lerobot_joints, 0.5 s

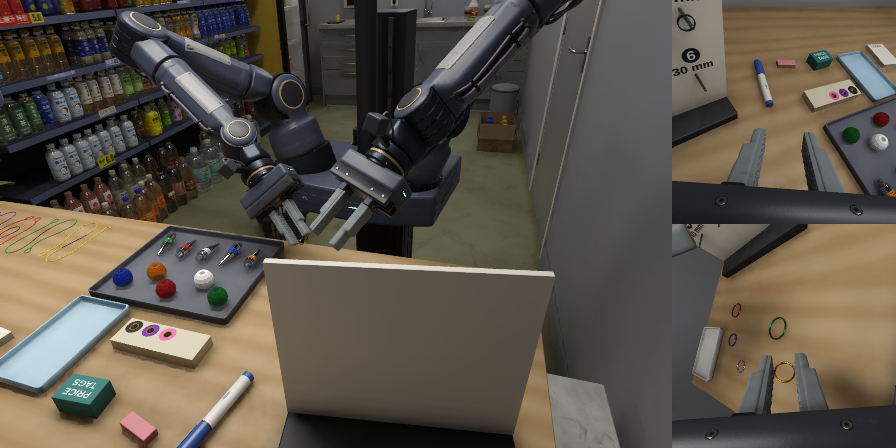R joints 21 52 46 124 34 -13 131, 423 61 91, 33 74 -59, 39 -68 -63, 19. L joints 49 22 51 124 27 -5 119, 512 176 172, 72 -37 -58, -35 -92 16, 33. Torso joints 539. Camera 960 436 487, -76 -42 -50, -46 89 -5
{"right_j1.pos": 20.8, "right_j2.pos": 51.7, "right_j3.pos": 46.4, "right_j4.pos": 124.3, "right_j5.pos": 34.1, "right_j6.pos": -12.8, "right_j7.pos": 130.5, "right_grip.pos": 17, "left_j1.pos": 48.9, "left_j2.pos": 22.1, "left_j3.pos": 50.5, "left_j4.pos": 124.3, "left_j5.pos": 27.0, "left_j6.pos": -5.5, "left_j7.pos": 119.3, "left_grip.pos": 30, "t1.pos": 538.6}

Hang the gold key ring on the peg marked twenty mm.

{"right_j1.pos": 23.6, "right_j2.pos": 56.4, "right_j3.pos": 46.8, "right_j4.pos": 113.7, "right_j5.pos": 41.2, "right_j6.pos": 4.9, "right_j7.pos": 135.7, "right_grip.pos": 13, "left_j1.pos": 66.3, "left_j2.pos": 32.4, "left_j3.pos": 64.4, "left_j4.pos": 122.9, "left_j5.pos": 17.1, "left_j6.pos": 12.1, "left_j7.pos": 109.8, "left_grip.pos": 30, "t1.pos": 538.6}
